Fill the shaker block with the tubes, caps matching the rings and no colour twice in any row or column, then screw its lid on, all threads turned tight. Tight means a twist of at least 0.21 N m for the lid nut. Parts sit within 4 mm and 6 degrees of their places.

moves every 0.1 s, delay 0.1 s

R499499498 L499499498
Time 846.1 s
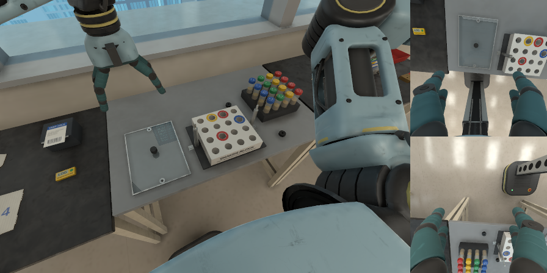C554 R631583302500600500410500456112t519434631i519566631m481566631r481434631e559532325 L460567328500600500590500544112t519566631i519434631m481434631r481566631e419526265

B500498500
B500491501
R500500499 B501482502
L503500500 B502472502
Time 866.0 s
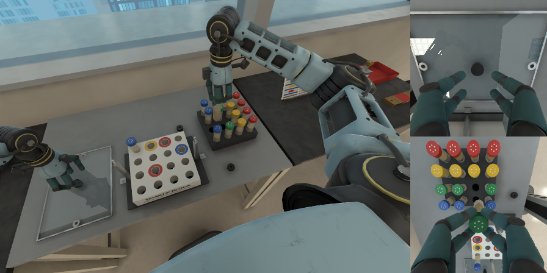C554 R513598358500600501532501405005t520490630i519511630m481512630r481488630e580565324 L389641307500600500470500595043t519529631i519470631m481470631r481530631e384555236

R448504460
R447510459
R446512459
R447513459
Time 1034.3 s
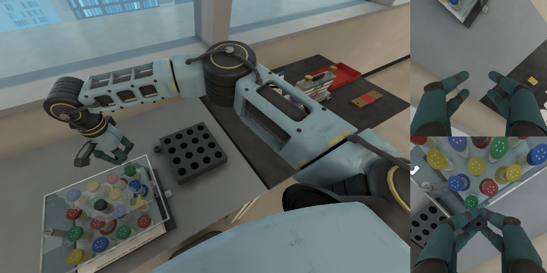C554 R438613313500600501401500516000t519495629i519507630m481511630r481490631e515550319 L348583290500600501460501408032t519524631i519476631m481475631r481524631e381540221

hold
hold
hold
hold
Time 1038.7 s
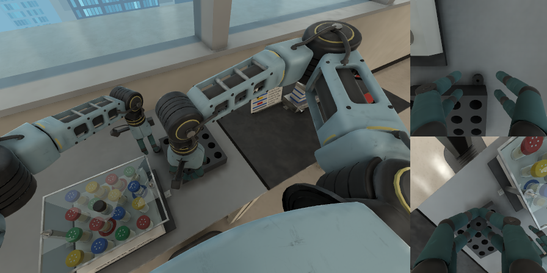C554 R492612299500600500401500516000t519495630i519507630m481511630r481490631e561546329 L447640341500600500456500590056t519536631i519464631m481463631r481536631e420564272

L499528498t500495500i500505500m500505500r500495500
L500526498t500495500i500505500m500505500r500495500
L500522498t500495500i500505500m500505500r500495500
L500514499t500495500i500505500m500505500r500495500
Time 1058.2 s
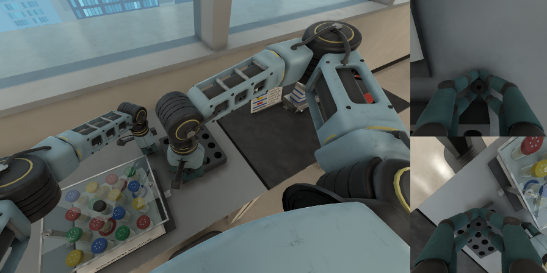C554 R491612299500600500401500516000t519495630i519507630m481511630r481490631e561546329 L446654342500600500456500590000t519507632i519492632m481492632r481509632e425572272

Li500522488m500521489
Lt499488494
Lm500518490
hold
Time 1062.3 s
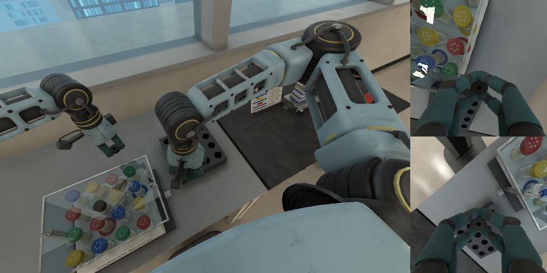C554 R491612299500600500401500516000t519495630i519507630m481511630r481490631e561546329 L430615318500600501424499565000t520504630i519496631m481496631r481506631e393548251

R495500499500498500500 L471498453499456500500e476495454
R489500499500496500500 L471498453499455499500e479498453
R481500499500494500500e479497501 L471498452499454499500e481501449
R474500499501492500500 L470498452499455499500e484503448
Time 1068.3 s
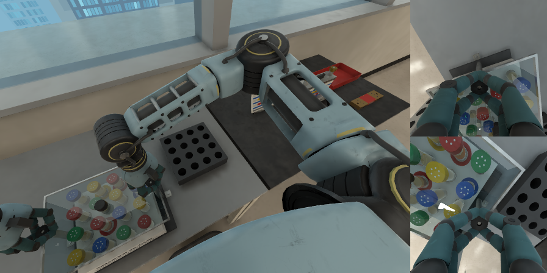C554 R463620294500600500558500582000t519495630i519506630m481508629r481494629e531549326 L403621263500600500499500600000t520502630i519497631m481497631r481506631e382556191

R502500499500570500500 L503498499500570500500
R502500499500570500500 L503498499501570500500
R502500498500570500500 L503499499501570500500e500498501
R502500498500570500500 L503499499501569500500
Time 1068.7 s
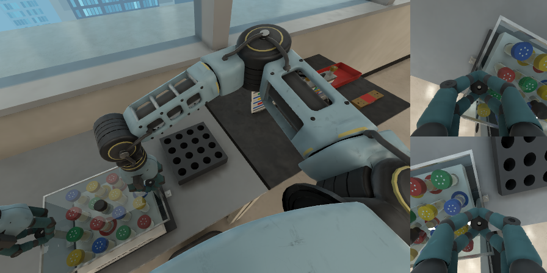C554 R463620294500600500599500515000t519495630i519506630m481508629r481494629e531546325 L403620263500600500572500570000t520502630i519497631m481496631r481506631e382556190

R502500498500570500500 L503498499500570500500t498491495i500518490r500481490
R502500498500570500500 L503498499500570500500m500517490
R502500498500570500500 L503499499500570500500
R502500498500570500500 L503499498500570500500
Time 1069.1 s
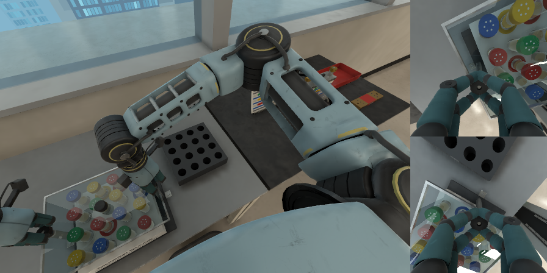C554 R463621294500600500579500439000t519495630i519506630m481508629r481494629e530546325 L403621263500600500600500497000t520502629i519496631m481496631r481506631e382556190

R501500498500569500500e498495498 L503499498500570500500i500519489m500518490
R501500498500569501500t500510495e498496497 L503498498500570500500e500498501
R501500498500570501500 L503498498500570500500
R501500498500570501500 L503499498500570500500
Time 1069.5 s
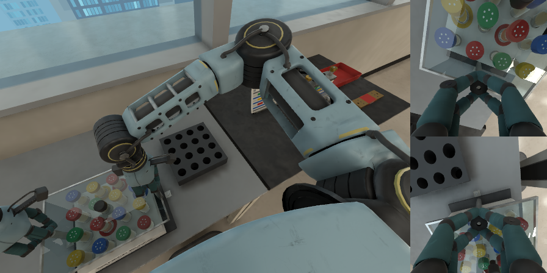C554 R463620294500600500501500400000t519495630i519506630m481507629r481494629e530543324 L403621263500600500559500419000t520502629i519496631m481496631r481506631e381555190

R501500498500570500500e498494498 L503499498500570500500
R501500498500558500500 L503499498500558500500
R501500498500536500500 L502499498500536500500
R501500498500516501500
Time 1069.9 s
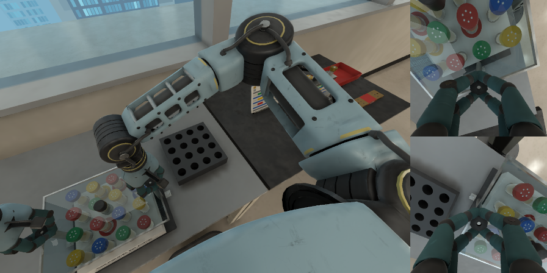C554 R463620294501600500438501422000t519495630i519506630m481507629r481494629e529542324 L403621263500600500495500400000t520502629i519496631m481496631r481506631e381555190

hold
hold
hold
R500500499500496500500 L502499498499496500500
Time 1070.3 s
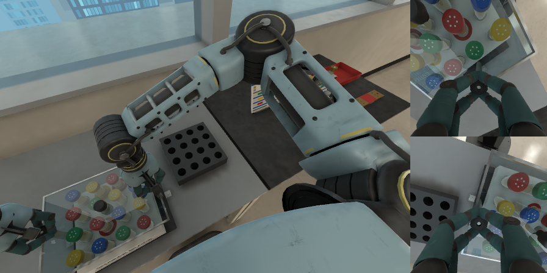C554 R463620294500600500427500431000t519495630i519506630m481507629r481494629e529541324 L403621263500600501481500402000t520502629i519496631m481496631r481506631e381555190

R500500499500489500500t499505497i500490495m500492496r500509496 L502499498500489500500t499497497i500512493m500511493r500488493
R501500498500470500500t499496500i500502499m500502500r500498500 L502498498500470500500t499507500i500498498m500498498r500501498
R501500498500450500500t499489501i500510501m500509502r500490501 L502498498500450500500t499514502i500488500m500489500r500510500
R501500499500435500500t500489501i500512501m500510502r500490501 L502498498500435499500t499514502i500486501m500488501r500512501
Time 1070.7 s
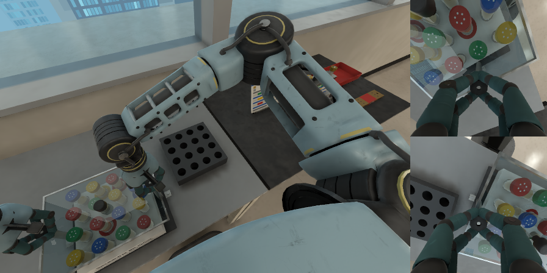C554 R463620294500600500441500419000t519493630i519507630m481508629r481492630e529542324 L403621263500600500499500400000t520505629i519495630m481493630r481507630e381555190

R501499499500429500500t500490502i500512502m500511503r500489502 L502498499500429500500t499512502i500486501m500488501r500512501
R501499500500428501500t500493501i500506501m500506501r500492501 L502499500500428500500t499504500i500489500m500491500
R501499501500428500500t500498500i500501500m500502500r500498500 L501500500500428500500i500493500m500496500r500502500
R501500500500428500500t500501500r500501500 L501500500500428500500t500499500i500500501m500501500
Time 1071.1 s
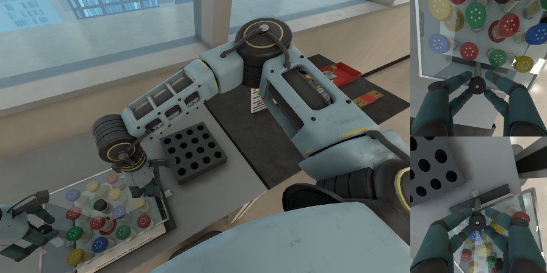C554 R463620294500600500517500401021t519481631i519518631m481518631r481481631e529544325 L403620263500600500571500430021t518518631i519481631m481481631r481518631e381556191

R501500499500428500500m500499500 L501499499500428500500i500503500r500499500e500497500
R501499499500429500500 L501499499500428500500r500499500
R502499500500429500500 L501499499500428500500
R502500500500429500500 L501499500500428501500
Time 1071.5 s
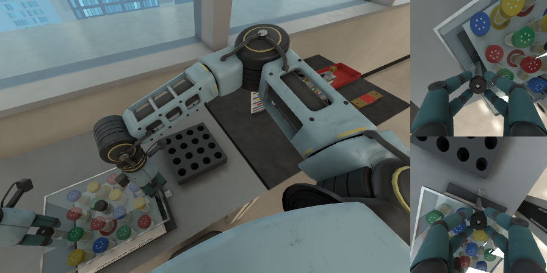C554 R463621294500600500584500446018t519483631i519517631m481517631r481483631e530547325 L403621263500600500600500505019t518517631i519482631m481482631r481518631e381556191

R502500500500428500500 L502499500500428501500
R501499500500428500500 L502499500500428501500
R501499499500428501500 L502499499501429500500
R501499499500428501500 L501500499501429500500
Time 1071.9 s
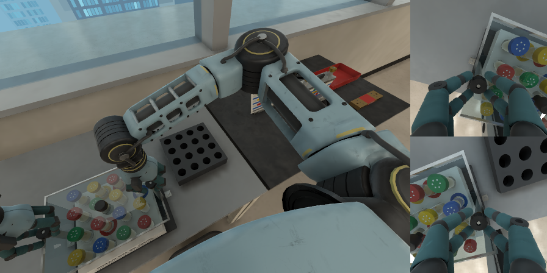C554 R463621294501600500597499525018t519483631i519517631m481517631r481483631e530548326 L403621263500600500564500577019t518517631i519482631m481483631r481517631e381556191

R502500499500428500500 L501499499500428500500
R502500500500428500500 L501499500500428500500
R501500500500429500500 L501499500500428500500
R501499500500429500500 L501499500500428500500
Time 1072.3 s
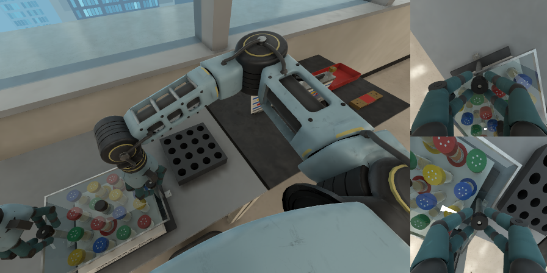C554 R463621294500600500547500588018t519483631i519517631m481517631r481483631e530549326 L403621263500600500486500599019t518517631i519482631m481483631r481517631e381557190

R501499499500428500500 L502500499500428500500
R502499499500428500500 L502499499500428500500
R501499499500428500500 L502500499500428500500
R501499500500429500500 L501499500500428500500
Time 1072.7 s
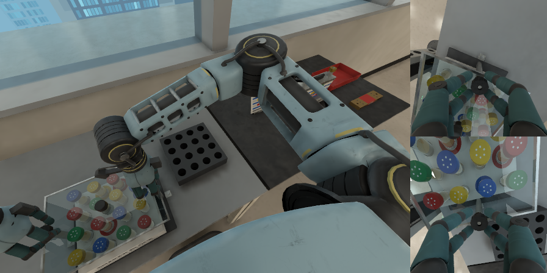C554 R463621294500600500467500594018t519483631i519517631m481517631r481483631e530550326 L403621263500600500418500557019t518517631i519482631m481483631r481517631e381557190

R501500500500428500500 L501499500500429500500
R502500500500428500500 L501499500500429500500
R502500500500428500500 L501499500500428500500
R502499499500429500500 L502499499500428500500
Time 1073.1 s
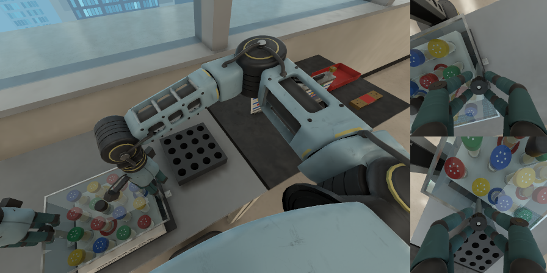C554 R463621294500600500408500539018t519483631i519517631m481517631r481483631e531551326 L403621263500600500402500478019t518517631i519482631m481483631r481517631e381557190

R501499499500432500500 L502499499500432500500
R501499499500451500500 L502499499500451500500
hold
R501500500500491500500
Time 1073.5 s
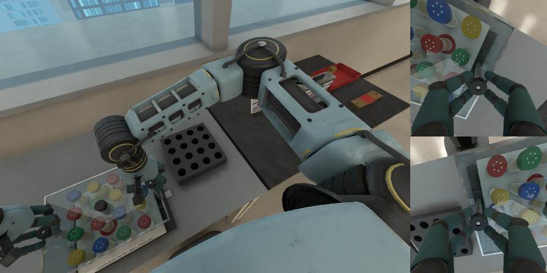C554 R463621294500600500404500471018t519483631i519517631m481517631r481483631e531552326 L403621263500600500440500420019t518517631i519482631m481483631r481517631e381557191

L501499500
hold
hold
R502499499500502500500t500505500i500495500m500494500r500505500 L501499500500502500500t500494500i500505500m500505500r500495500
R502499499500505500500 L501500500500505500500
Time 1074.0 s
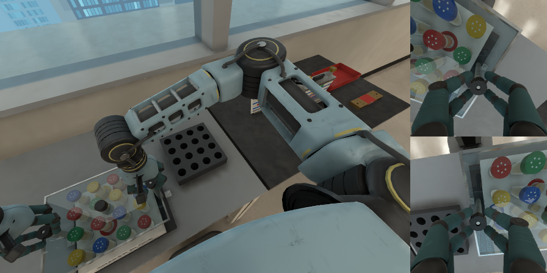C554 R463621294500600500406500467018t519483631i519517631m481517631r481483631e531552326 L403621263500600500443500418018t518517631i519483631m481483631r481517631e381557191

R501499499500511500500t500505500r500505500 L501500499500511500500t500494500m500505500
R501500500500520500500t500505500i500495500m500494500r500505500 L501500499500520500500t500494500i500505500m500506500r500495500
R501500500500537500500t500505500i500495500m500499499r500505500 L502499499500536500500t500494500i500505500m500506500r500495500
R502500499500553500500t500505500r500506500 L502499499500553500500t500494500m500506500r500495500
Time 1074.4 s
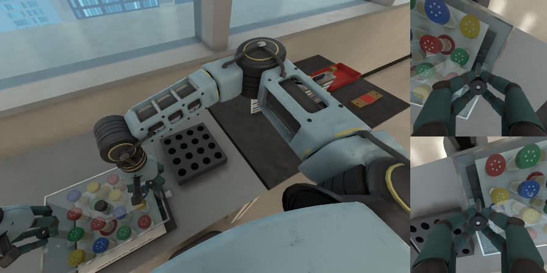C554 R463621294500600500402500481006t519490631i519511631m481511632r481488631e531552326 L403621263500600500431500427005t518509631i519488631m481488632r481512631e381557190

R502500499500564500500t500506500i500495500r500506500 L502499499500564500500i500505500m500507499r500499500
R501499499500569500500t500501500i500495500m500501500r500506500 L502500499500569500500i500505500
R501500499500570500500t500502499i500498499m500499500r500502499 L502500499500570500500t500496498i500504498m500506497r500494498
R501500499500571500500t500506497i500492496m500492497r500509496 L502500499500571500500t500491496i500510495m500513494r500486495
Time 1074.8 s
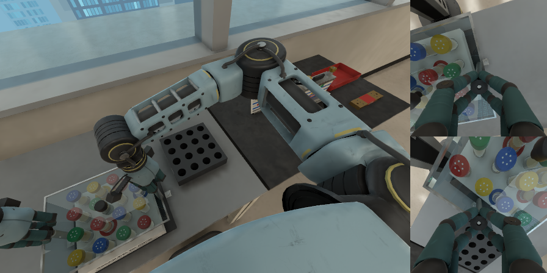C554 R463621294500600500414501551001t519492632i519509632m481512631r481492632e531552326 L403621263500600500401500490000t519507632i519492632m481491632r481512632e381557190

R501500499501570500500t500512494i500485492m500485493r500515491e500497500 L501500499500571500500t499486493i500517491m500519490r500480491
R501500499501570501500t500514493i500480489m500481491r500520489 L501499499500571500500t499486492i500518490m500520489r500480489
R501499499501570501500m500484492r500518490 L502499499500571500500t499487493r500481490
R501499499500571501500i500482491 L502499499500570500500
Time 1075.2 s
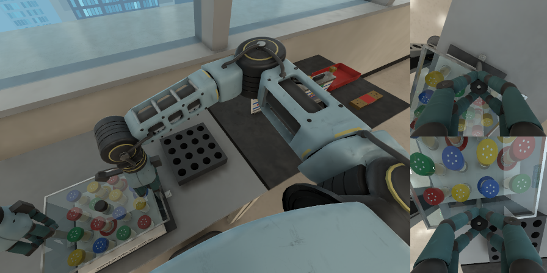C554 R463621294500600500477500597000t519495630i519507630m481508630r481495630e531552326 L403622263500600500425500566000t519504631i519493630m481495630r481508631e381558190

R501499500500571500500 L502499499501570500500t499489494
R501499500500571500500 L502498499501570500500
R501499500500571500500 L502498499501571500500
R501499499500570500500e498497499 L502498499500571501500m500516491
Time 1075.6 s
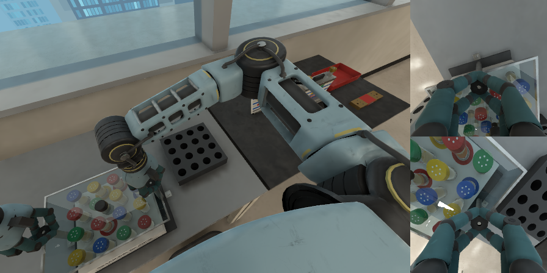C554 R463621294500600500555500583000t519495630i519507630m481508630r481495630e531552326 L403622263500600500495500600000t520501629i519494630m481496630r481508631e382558190

R502499499500570500500 L503498499500571501500
R502499499500570500500 L503498499500571501500
R502499499500571500500r500515492 L503498499500571500500
R502499499500571500500 L503498499500571500500
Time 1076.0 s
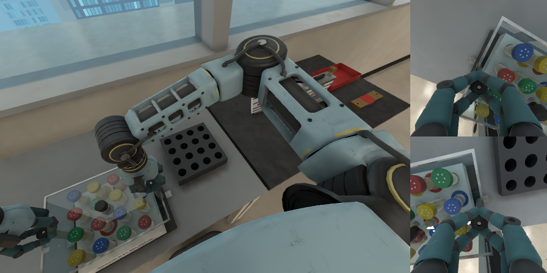C554 R463621294500600500598500518000t519495630i519507630m481508630r481496630e531551326 L403622263500600500570500572000t520501629i519494630m481495630r481508631e382558190

R502499499500571500500 L503498499500570500500
R502499498500570500500 L503498499500570500500
R502499498500570500500e498497499 L503498498500570500500
R502499498500570500500 L503498498500571500500
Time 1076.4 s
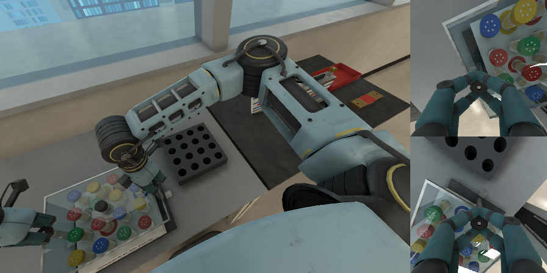C554 R463621294500600500574500433000t519495630i519507630m481508629r481496630e531551326 L403622263500600500599500489000t520501629i519494630m481495630r481508631e382558190

R502499498500571500500e498498498 L503498498500571500500e500496501
R502498498500571500500 L503498498500571500500
R501499498500571500500 L503498498500571500500
R501499498500570500500e499496499 L503498498500571500500
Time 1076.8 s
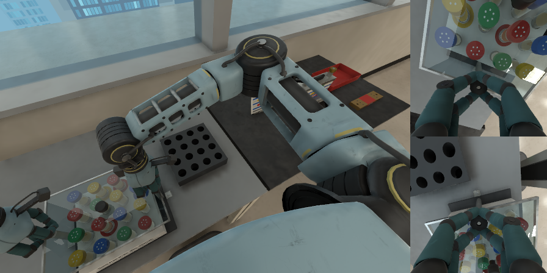C554 R463622294500600500512500401000t519495630i519507630m481508629r481495630e531551326 L403623263500600500568500427000t520500629i519494630m481495630r481507631e382558190

R501499498500570500500 L502498498500571500500e499501501
R501499498500567500500 L502498498500567500500
R501498498500548500500m500486493r500516491 L502498498500548500500
R501498498500527501500
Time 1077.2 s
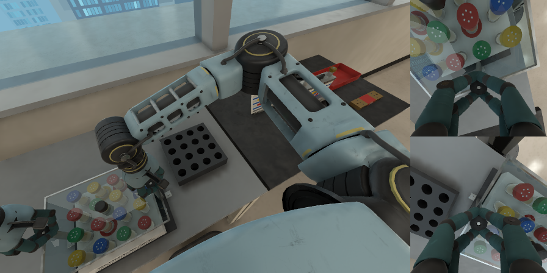C554 R463622294500600500438500422000t520495630i519507630m481506629r481496630e530549325 L403622263500600500495500400000t520500629i519494630m481495630r481507631e382558190

hold
hold
R501498498500500500500
hold
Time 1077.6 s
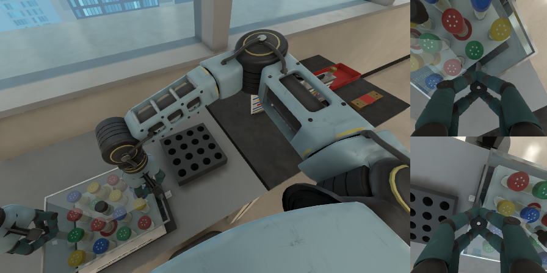C554 R463622294500600500427500432000t520495630i519507630m481506629r481496630e530549325 L403622263500600500481500402000t520500629i519494630m481495630r481507631e382558189

hold
R501498498500495501500t499510495i500485492m500488494r500513492 L502498498500496500500t499495497i500514493m500514492r500485492
R501498498500488501500t499501498i500495496m500497498r500503497 L502498498500489500500t499503500i500504497m500504497r500494496
R501498498500469501500t499492500i500506500m500507501r500491500 L502498498500470500500t499513502i500493500m500492500r500505499
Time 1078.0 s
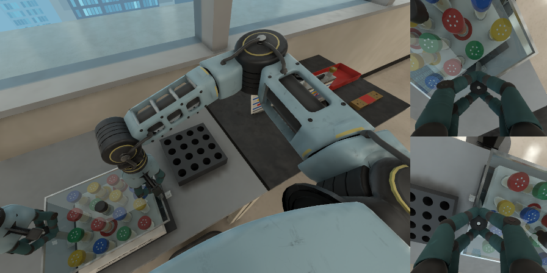C554 R463622294500600500428500430000t520495630i519507630m481506629r481496630e530549325 L403622263500600500483500401000t520501629i519494630m481495630r481507631e382558189

R501498498500450500500t499488501i500510501m500511502r500488501 L502498498500450500500t499516502i500489501m500489501r500510501
R502498499500436500500t499488501i500511501m500512502r500488501 L502498498500435500500t499516502i500488502m500489501r500511501
R502499500500430500500t499491501m500510502r500490501 L502499499500429500500t499509501i500490501m500491500r500510501
R502500501500428500500i500503500m500504501r500495501 L501500501500428500500t500502500i500493501m500496500r500504500
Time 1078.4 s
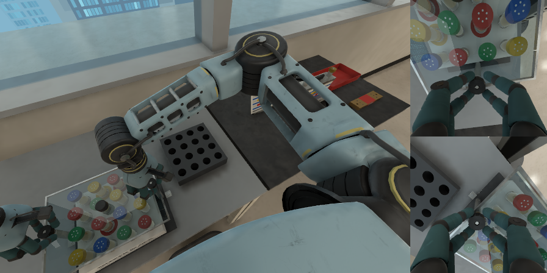C554 R463622294500600500476500403017t519483631i519516631m481516630r481484631e530549326 L403622263500600500537500407017t519517631i519484631m481484631r481516631e381558191

R501501501500428500500t500501500m500500501r500500501 L501500501500428500500t500499500i500498500m500499500r500501500
R501500500500428500500m500499500r500502500 L501499500501428500500i500502500m500502500r500499500
R501500499500428500500i500499500 L501499499501428500500t500499500
R502499498500428501500 L502499499501429500500r500499500
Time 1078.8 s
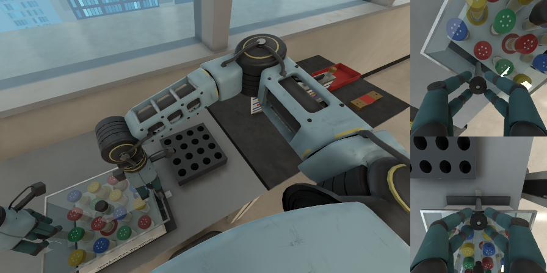C554 R463622294500600500555499417019t518482631i519518631m481518631r481482631e530551326 L403622263500600500594500465020t518518631i519481631m481482631r481518631e381558190

R502499499500428501500 L502499499500429500500
R501499500500428501500e500499500 L502499500500428500500
R501500500500428500500 L501499500500428500500
R501500500500428500500 L501499500500428500500
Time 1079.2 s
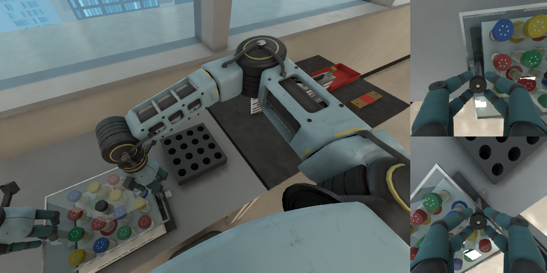C554 R463622294500600500599500485018t518483631i519517631m481517631r481483631e530551326 L403622263500600500589500545018t518517631i519483631m481483631r481517631e381559190

R501500499500428500500 L501500499500428500500
R501499499500428501500 L501499499500428500500
R502499499500428501500 L501499499500428500500
R502499500500428501500 L501499500500429500500
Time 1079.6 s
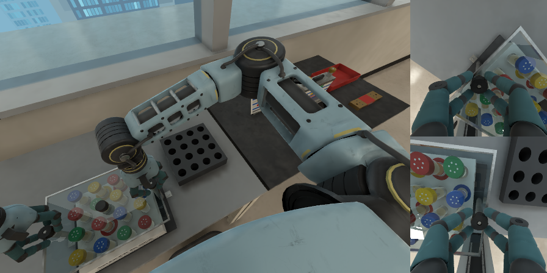C554 R463622294500600500578500563018t518483631i519517631m481517631r481483631e530552326 L403623263500600500527500596018t518517631i519483631m481483631r481517631e381559190

R502499500500428500500 L502499500500429500500
R501500500500429500500 L502500500500428500500
R501500500500429500500 L502499499500428500500
R501500499500428500500 L501499499500428500500
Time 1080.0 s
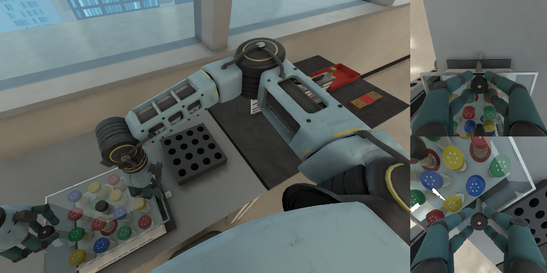C554 R463622294500600500507500600018t518483631i519517631m481517631r481483631e530552326 L403623263500600500448500585018t518517631i519483631m481483631r481517631e381559190

R502499499500428500500 L501499499500428500500
R502499499500428500500 L501500500499428500500
R502500500500428500500 L501500500500428500500
R501500500500428500500 L501499500500429500500
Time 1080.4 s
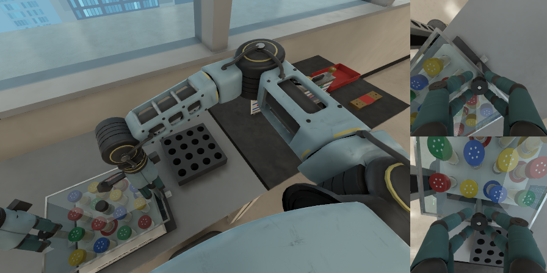C554 R463622294500600500431500572018t518483631i519517631m481517631r481483631e530553326 L403623263500600500402500519018t518517631i519483631m481483631r481517631e381559190

R501500500500428500500 L501499499500429500500
R501499499500428500500e500498500 L502499499500428500500
R501499499500432500500 L502499499500432500500
R501499500500451500500 L502499500500451500500
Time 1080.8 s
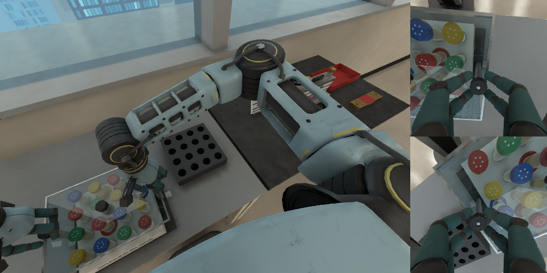C554 R463622294500600500400500498018t518483631i519517631m481517631r481483631e531553326 L403623263500600500420500441018t518517631i519483631m481483631r481517631e381559190

hold
R502500500500491500500 L501500500500491500500
hold
hold
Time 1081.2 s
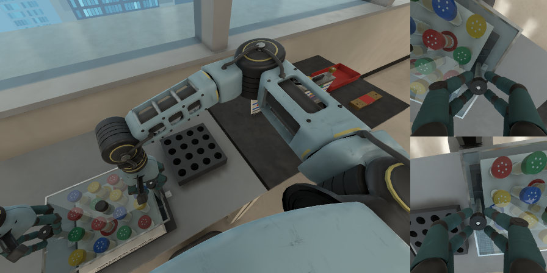C554 R463622294500600500406500466018t518483631i519517631m481517631r481483631e531552326 L403622263500600500443500418018t518517631i519483631m481483631r481517631e381559190

hold
R501499499500502500500t500505500i500496500m500495500r500505500 L501499499500502500500t500495500i500505500m500504500r500496500
R501499499500505500500 L501499499500505500500
R501499499500511500500t500505500i500496500m500495500r500505500 L501499499500511500500m500504500r500496500
R501500500500520500500t500505500i500496500m500495500r500505500 L502499500500520500500t500495500i500505500m500504500r500496500
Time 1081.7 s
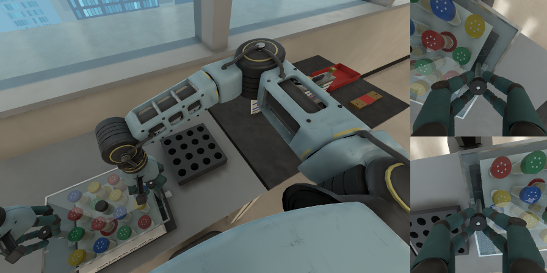C554 R463622294500600500405500469011t518487631i519514631m481514631r481486631e530552326 L403622263500600500441500420010t518513631i519487631m481486631r481514631e381559190

R501500500500537500500t500505500i500496500m500495500r500505500 L502499500500536500500t500495500i500505500m500505500r500496500
R502500500500553500500t500505500i500496500m500499500r500500499 L502499500500553500500t500495500i500505500m500505500r500501500
R502499499500564501500t500505500i500496500m500501500r500499500 L502499499500564500500t500495500i500505500m500505500r500501500
R502499499500569501500t500505500i500495500 L502499499500569500500t500495500i500505500m500505500
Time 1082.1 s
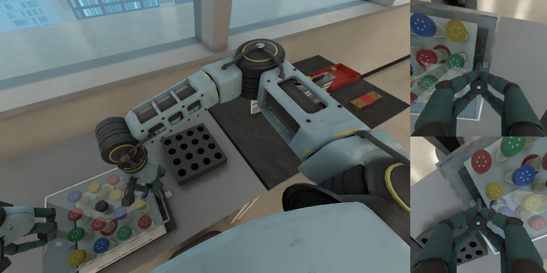C554 R463622294501600500401501512003t519491632i519510631m481511631r481490631e530553326 L403622263500600500412500452001t519508631i519491631m481490631r481513631e381559190

R501500499500570500500i500495500 L502500498500570500500i500500499m500505500
R501500499500571500500t500503499i500498499m500497499r500501500 L501500499500571500500t500495497i500507496m500507496r500493497
R501500499500571500500t500508496i500491496m500489496r500509497e500498500 L501500499500571500500t500491495i500514493m500513493r500485494
R501500499500571500500t500513494i500484492m500482492r500516493 L501500499500570500500t499488492i500520489m500518489r500481491
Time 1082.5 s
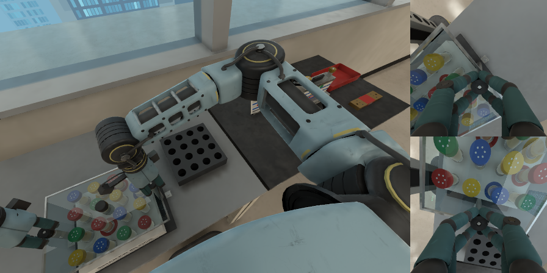C554 R463622294500600500440500580000t519493632i519508632m481511631r481489631e530553326 L403623263500600500405500530000t519506631i519492631m481493631r481512630e381559190

R501499499500570500500t500515492i500480489m500479490r500519490 L501499499501570501500i500519490
R501499499500570500500i500481490r500517491 L501499499501570501500t499489494m500516491
R501499499501570500500 L501498499501571500500m500515492
R502498499501571500500 L502498499500571500500
